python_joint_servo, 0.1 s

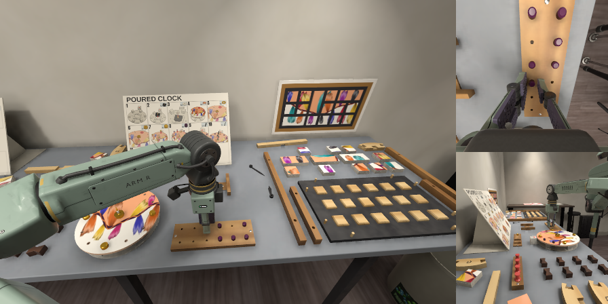R joints -77 108 78 129 -111 -88 33, 575 52 902, 0 0 -100, -100 -5 0, 20. Torso joints 614. Base. Camera 245 -2 1363, 83 -2 -55, -2 -100 0
arm.servo_j([-1.340, 1.882, 1.362, 2.259, -1.943, -1.532, 0.577])
arm.gripper.move(0.020)
torso.move(0.614)
base.move(0.000, 0.000, 0.000)

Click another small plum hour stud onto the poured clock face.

arm.servo_j([-1.340, 1.882, 1.361, 2.258, -1.943, -1.533, 0.577])
arm.gripper.move(0.000)
